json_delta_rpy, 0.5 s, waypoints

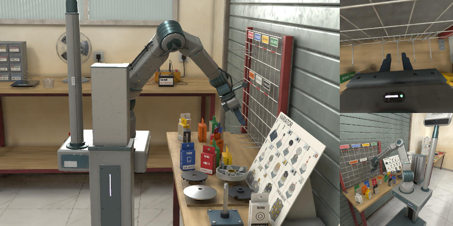R 148 -538 164, 4 -50 -86, -100 -9 0, 30. Base. Camera -1767 -249 674, 97 2 -24, 2 -100 1

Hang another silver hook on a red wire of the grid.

{"arm": {"position": {"x": -2.5, "y": -25.6, "z": -68.1}, "rotation": {"roll": -0.2, "pitch": 0.0, "yaw": -0.1}}}
